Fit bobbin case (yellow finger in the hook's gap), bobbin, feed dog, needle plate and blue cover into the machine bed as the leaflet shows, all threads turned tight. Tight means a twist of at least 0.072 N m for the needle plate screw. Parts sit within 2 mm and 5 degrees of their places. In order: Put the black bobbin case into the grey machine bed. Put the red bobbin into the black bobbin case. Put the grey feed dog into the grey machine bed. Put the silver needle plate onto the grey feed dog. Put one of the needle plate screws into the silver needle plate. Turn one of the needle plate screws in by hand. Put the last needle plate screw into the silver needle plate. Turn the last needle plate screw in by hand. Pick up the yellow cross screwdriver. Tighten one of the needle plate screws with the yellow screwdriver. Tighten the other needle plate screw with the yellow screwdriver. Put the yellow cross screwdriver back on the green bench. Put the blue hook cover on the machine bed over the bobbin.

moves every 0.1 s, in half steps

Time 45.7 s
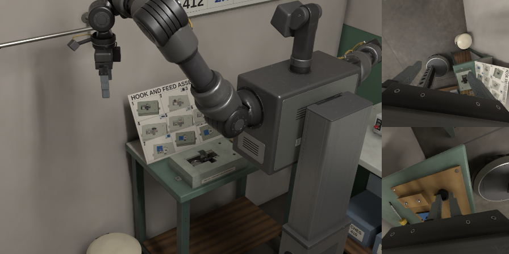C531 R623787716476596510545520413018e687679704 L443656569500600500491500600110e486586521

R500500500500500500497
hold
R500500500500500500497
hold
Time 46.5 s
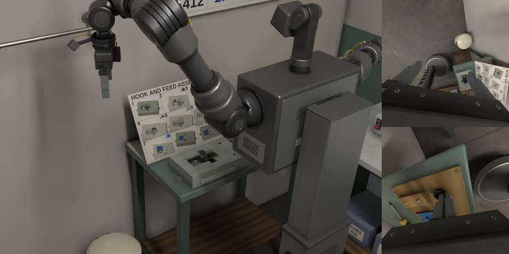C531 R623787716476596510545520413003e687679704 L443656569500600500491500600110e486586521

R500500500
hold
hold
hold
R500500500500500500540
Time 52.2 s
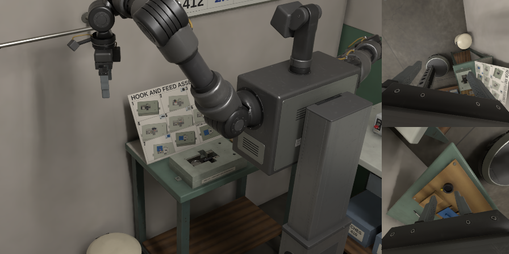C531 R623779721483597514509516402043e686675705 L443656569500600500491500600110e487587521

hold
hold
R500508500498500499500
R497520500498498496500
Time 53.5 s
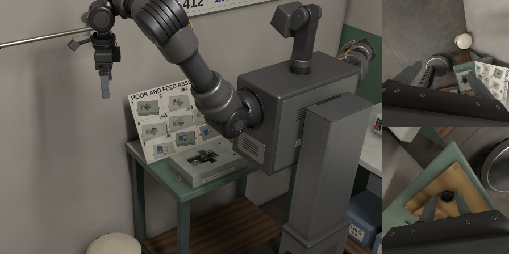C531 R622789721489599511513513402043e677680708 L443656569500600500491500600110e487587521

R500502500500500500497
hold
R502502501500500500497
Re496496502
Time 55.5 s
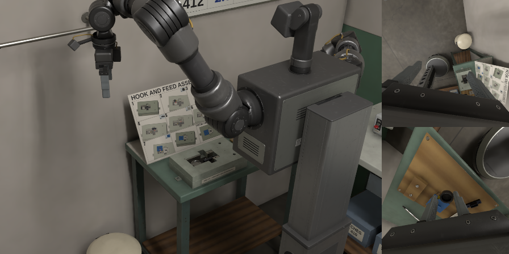C531 R604776710492599511495511401038e664675714 L443656569500600500491500600110e487586521

R407490438497528498500
R404490439497528498500
R405490440495528497500e366500512
R405490440495528497500e364500501
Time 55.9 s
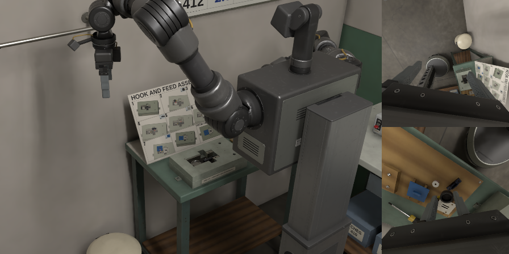C531 R585774698496599509476508403038e637677718 L443656569500600500491500600110e487587521

R405490440496528499500e373496492
R404490439496528499500e375502482
R405490440496528499500e374488474
R408490439496526499500e377480466
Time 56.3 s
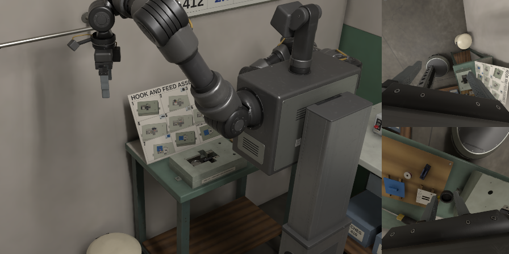C531 R568772687498600507460506409038e612676715 L443656569500600500491500600110e487587521

R405490440497526500500
R405490440496528499500
R404492439496528499500e401504449
R404492439496528499500e400484443
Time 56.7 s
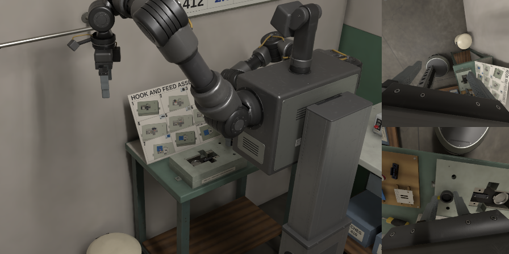C531 R546770673500600504441504419038e590675706 L443656569500600500491500600110e486586521

R404492439497528500500e402480437
R404492439496528502500
R404490439496526502500
R407492441496526502500
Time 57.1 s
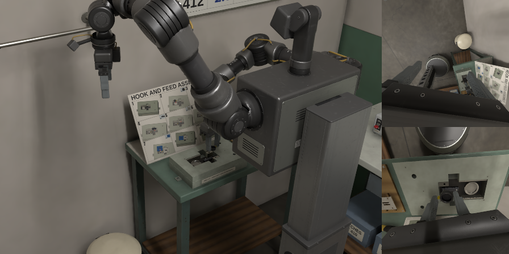C531 R529769662500600502428502431038e572673694 L443656569500600500491500600110e487587522

R417498448497524500500
R433502457497520500500
R453506469499514502500
R473510483499508502500
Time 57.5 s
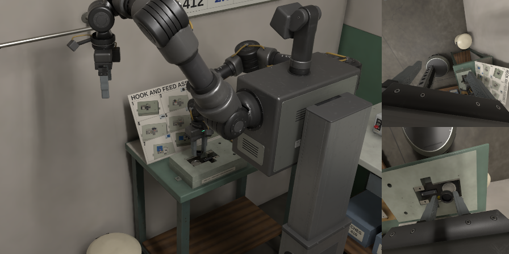C531 R514769652501600500418501442038e561676682 L443656569500600500491500600110e487587522

R487514493
R496514499
R500512500
hold
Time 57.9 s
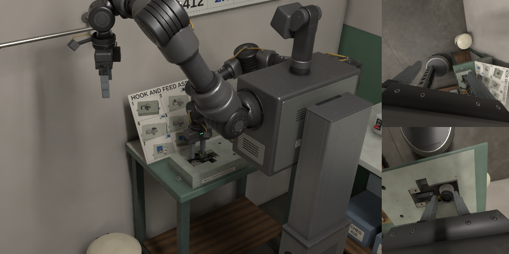C531 R513772652500600500418500443038e560678680 L443656569500600500491500600110e487587522

R500504500
hold
R502500501
hold
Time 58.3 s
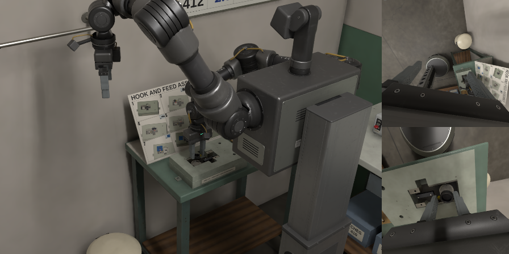C531 R513772652500600500418500443038e560678680 L443656569500600500491500600110e487587522

hold
hold
R500500500500504500500
R500500503500508500500
R500500503500512500500
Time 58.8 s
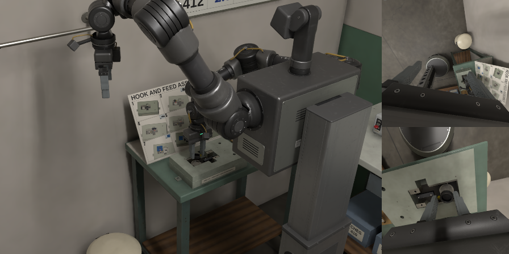C531 R513772652500600500417500445038e560678680 L443656569500600500491500600110e487587522

R499498504500514500500
R500498503500514500500
R500498503500510500500
hold
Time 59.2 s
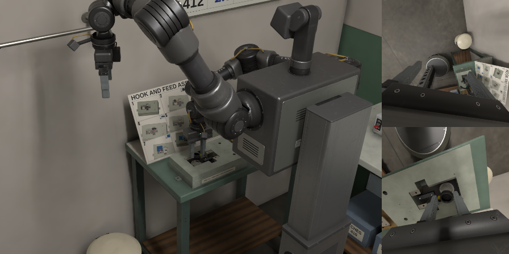C531 R513772653500600500412500452038e561679680 L443656569500600500491500600110e487587522

hold
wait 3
R500504500
R500508500
R500514500
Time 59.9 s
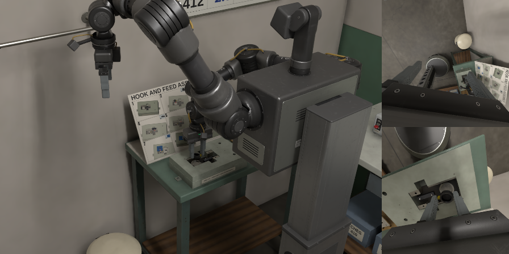C531 R513773653500600500412500453038e561679680 L443656569500600500491500600110e487587522

R500518500
R500522500
R500522500
R500518500
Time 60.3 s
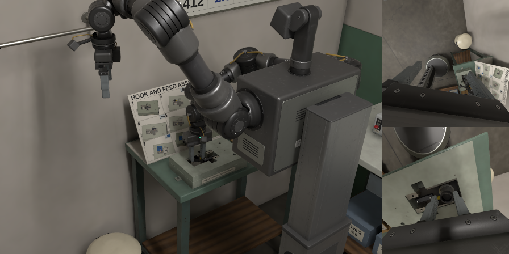C531 R513777652500600500412500453038e560682679 L443656569500600500491500600110e487587522

R500512500
R500508500
R500508500
R500508500
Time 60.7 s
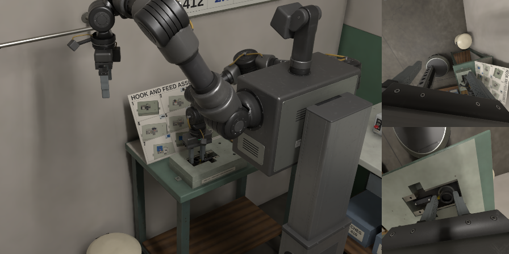C531 R513779653500600500412500453038e560684679 L443656569500600500491500600110e487587522

R500506500
R502506501
R502506501
hold
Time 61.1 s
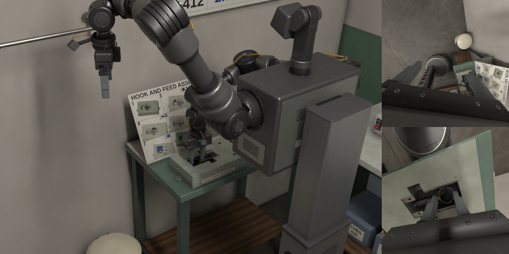C531 R513780652500600500412500453038e560684679 L443656569500600500491500600110e487587522

hold
hold
R500502503502500501505
hold
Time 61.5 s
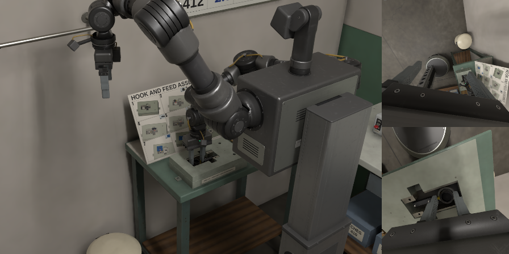C531 R513780652500600500412500453042e560684679 L443656569500600500491500600110e487587522

hold
hold
hold
hold
R500488500
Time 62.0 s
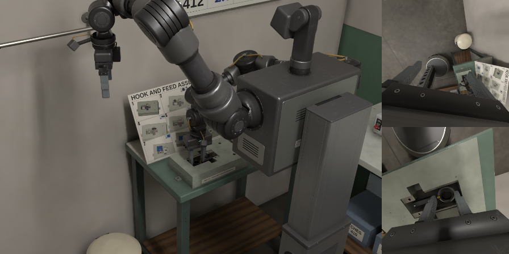C531 R513780652500600500412500453043e560685679 L443656569500600500491500600110e487587522

R500476500
R500460500500504500500
R500452500500510500494
R500462497500526500500
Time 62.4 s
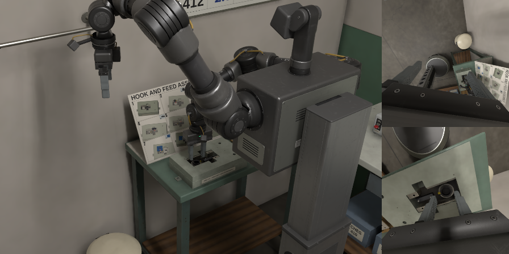C531 R513773652500600500411500455043e561680680 L443656569500600500491500600110e487587522

R501480496498544499500
R499502494498552499500e501510496
R498514496500548500500e496506492
R499522494500532500500e494504491
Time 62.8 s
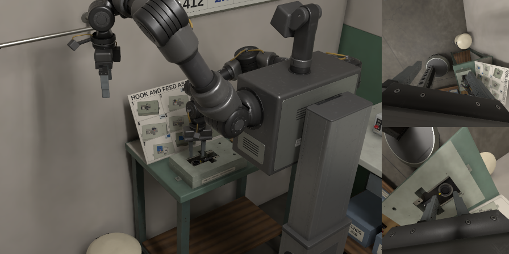C531 R513771652500600500402500482037e561681680 L443656569500600500491500600110e487586521

R501522498500514500500e495504494
R500518500500504500500e496502495
R500518500e499510494
R500518500e501512496
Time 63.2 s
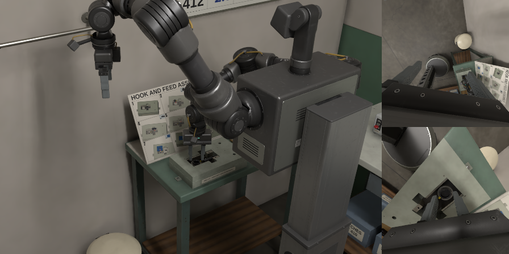C531 R512776651500600500400500493037e560682678 L443656569500600500491500600110e487587521

R500518500
R500514500
R500508500
hold
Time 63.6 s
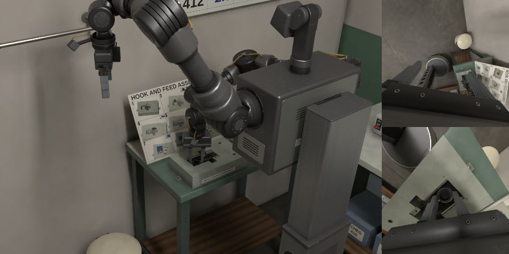C531 R512779651500600500400500492037e560684678 L443656569500600500491500600110e486587521

hold
hold
R502500501500500500497
hold
hold
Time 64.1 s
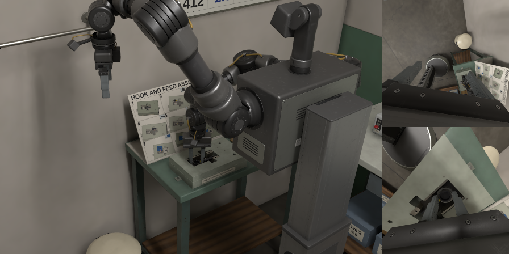C531 R512779651500600500400500492034e560684678 L443656569500600500491500600110e486587521

R501500498500500500497
hold
R500500500500500500497
hold
hold
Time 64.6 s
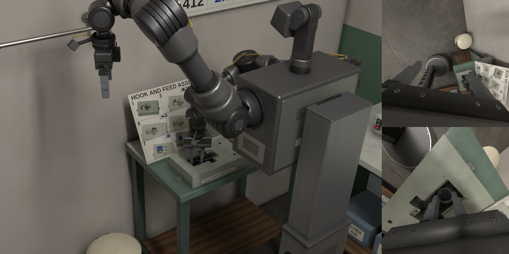C531 R512779651500600500400500492030e560684678 L443656569500600500491500600110e486587521

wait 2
R500500500500498500500
R500500500500494500500
R500500500500492500500
R500500500500492500500
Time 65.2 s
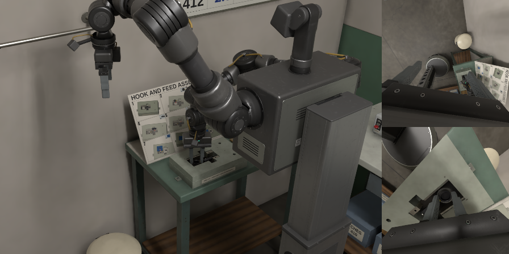C531 R512779651500600500401500488030e560684678 L443656569500600500491500600110e486587521

R500500500500492500500
R500500500500494500500
R500500500500496500500
hold
